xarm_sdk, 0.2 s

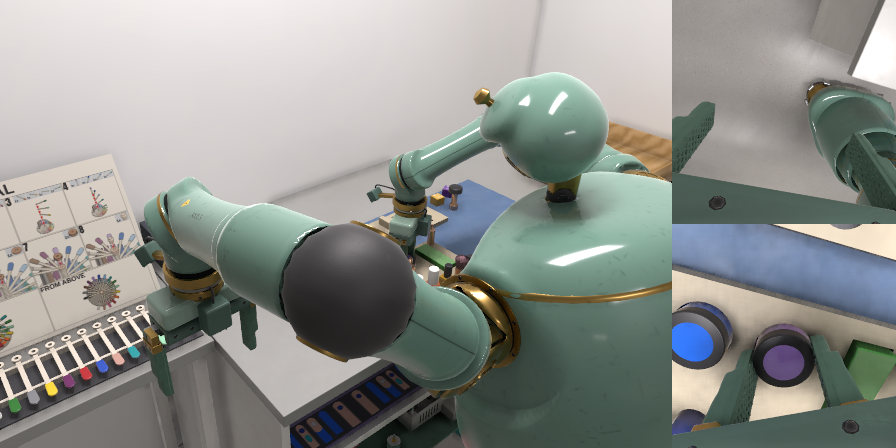R 486 -112 40, 0 0 -100, 43 -91 0, 45. L 328 437 217, 0 0 -100, 0 -100 0, 110. Base. Camera -184 672 745, 64 -56 -52, -66 -75 0
right.set_servo_cartesian([485.6, -112.2, 40.4, -179.8, 0.1, 25.2])
right.set_gripper_position(344)
left.set_servo_cartesian([328.4, 437.4, 217.2, 180.0, 0.2, 0.0])
left.set_gripper_position(850)
base.move(0.0, 0.0, 0.0)

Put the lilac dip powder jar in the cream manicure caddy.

right.set_servo_cartesian([484.7, -111.8, 39.9, -179.8, 0.0, 25.2])
right.set_gripper_position(267)
left.set_servo_cartesian([328.2, 437.2, 217.3, 180.0, 0.2, 0.0])
base.move(0.2, 0.0, 0.0)
